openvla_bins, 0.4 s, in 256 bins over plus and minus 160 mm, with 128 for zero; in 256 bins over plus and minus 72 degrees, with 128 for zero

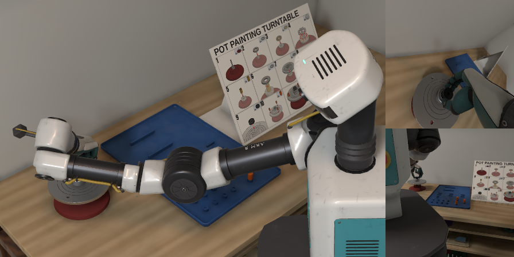R -292 104 1620, 0 79 62, 30 -59 75, 24, tips 16 27 124, 24 66 125, 6 66 125, -10 43 56, -22 42 50. Base. Camera 1930, 0 -79 -62

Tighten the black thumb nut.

128 128 128 128 107 112 85 128 120 129 129 134 129 128 134 129 128 128 128 128 128 128 128 128 128
